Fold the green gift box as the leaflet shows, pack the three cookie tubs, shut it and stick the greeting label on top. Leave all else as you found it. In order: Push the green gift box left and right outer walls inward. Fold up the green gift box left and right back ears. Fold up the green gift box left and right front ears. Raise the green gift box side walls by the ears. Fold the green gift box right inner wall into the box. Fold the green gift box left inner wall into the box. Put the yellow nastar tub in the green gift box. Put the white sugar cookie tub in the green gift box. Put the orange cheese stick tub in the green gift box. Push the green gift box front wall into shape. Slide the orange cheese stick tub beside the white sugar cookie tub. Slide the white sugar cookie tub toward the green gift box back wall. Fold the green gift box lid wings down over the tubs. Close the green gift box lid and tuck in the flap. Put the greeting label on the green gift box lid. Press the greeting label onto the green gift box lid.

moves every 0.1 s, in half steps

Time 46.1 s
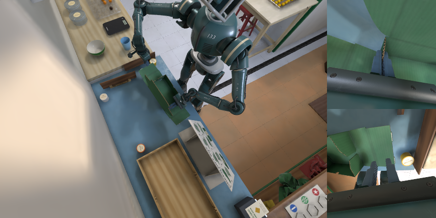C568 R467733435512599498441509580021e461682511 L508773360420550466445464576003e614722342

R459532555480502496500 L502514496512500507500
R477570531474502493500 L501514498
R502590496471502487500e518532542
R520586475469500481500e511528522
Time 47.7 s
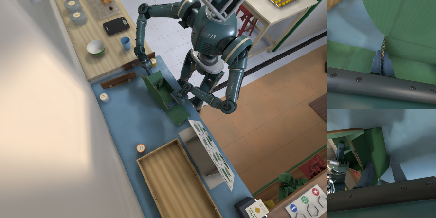C568 R476759421534581452452559565039e465698520 L507772361433554449440501580003e601724344

R540532456
R538542459 L491512516502506501490
R522532467
R511518483 L498512504
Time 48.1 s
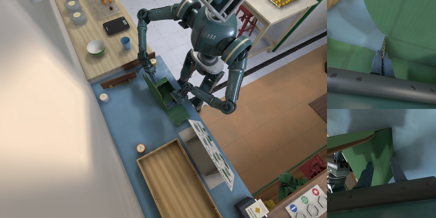C568 R482764414535581454451558565039e464701512 L507772362433554449440500580002e601724344

R509514484503502506500
R509514482504506514497
R503514486508510527500e492484473
R496516491511514542495
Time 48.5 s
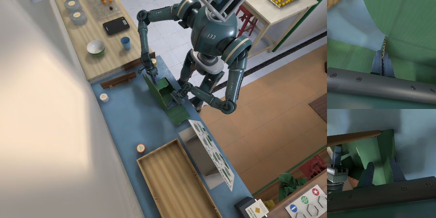C568 R484767411525585454449552569037e464701509 L507772362433554449440500580002e601724344

R490516493510516553500
R486526492510518558496
R483534493511516560500
R477546492512514561500
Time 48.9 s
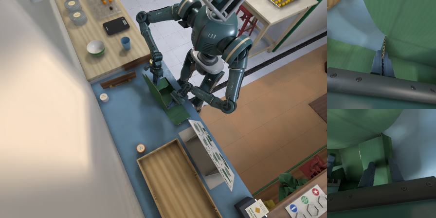C568 R484765411487589457441528576032e463700501 L507772362433554449440500580002e601724344

R475558491513512559500
R471568491514510558500
R494506494501500494500 L494506494501500498500
hold
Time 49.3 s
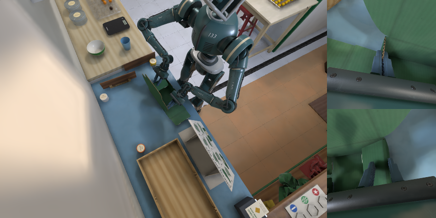C568 R484764410464584458438512578032e464703494 L507772362433554449440500580002e601724345

L496506495
hold
hold
hold
